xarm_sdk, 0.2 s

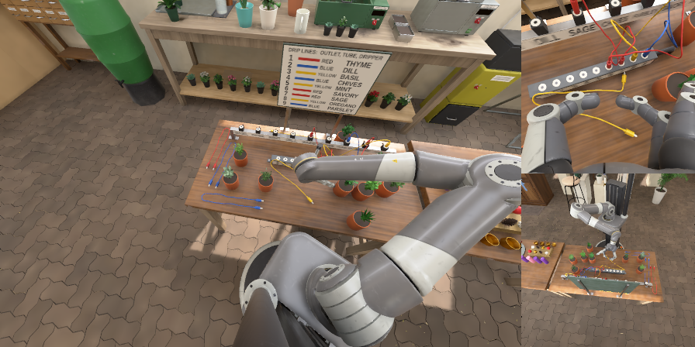R 489 246 141, 59 3 -81, 6 -100 0, 24, tips 0 -25 158, 30 123 159, 0 22 160, -30 125 157. Base. Head 35 61. Camera -6 194 858, 40 28 -87, 57 -82 0
arm.set_servo_cartesian([488.6, 245.6, 140.9, 180.0, -36.3, 3.2])
arm.set_gripper_position(136)
arm.move_thumb(0.0, -25.3, 158.2)
arm.move_index(30.3, 122.8, 158.7)
arm.move_middle(0.0, 22.3, 160.1)
arm.move_ring(-30.3, 124.6, 156.8)
base.move(0.0, 0.0, 0.0)
head.move(35.1, 60.8)

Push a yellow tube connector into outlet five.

arm.set_servo_cartesian([474.2, 242.3, 148.1, 177.5, -29.4, 9.5])
arm.move_thumb(0.0, -25.2, 158.3)
arm.move_index(30.3, 125.4, 156.2)
arm.move_middle(0.0, 22.4, 160.0)
arm.move_ring(-30.3, 124.2, 156.7)
base.move(0.1, 0.0, 0.0)
